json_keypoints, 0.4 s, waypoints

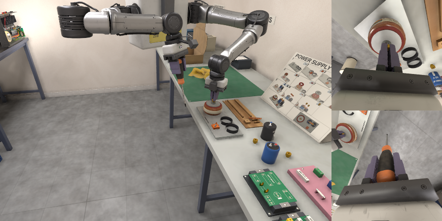R 453 -171 1136, 23 10 -97, 33 -94 -1, 29. L 449 56 944, 0 0 -100, 91 41 0, 3. Base. Camera 1098 -645 1429, -72 46 -52, 54 84 0
{"right": {"points": [425.1, -182.2, 1251.8, 444.6, -147.6, 1135.9, 460.8, -193.9, 1135.2]}, "left": {"points": [449.2, 55.8, 1064.0, 459.9, 60.5, 944.0, 438.6, 51.0, 944.0]}, "base": [0.0, 0.0, 0.000]}

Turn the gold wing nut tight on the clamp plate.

{"right": {"points": [425.2, -182.6, 1252.3, 449.6, -161.7, 1136.3, 456.2, -180.5, 1136.0]}, "left": {"points": [449.9, 54.7, 1064.1, 478.9, 67.4, 944.1, 421.0, 41.7, 944.1]}, "base": [0.0, 0.1, 0.000]}
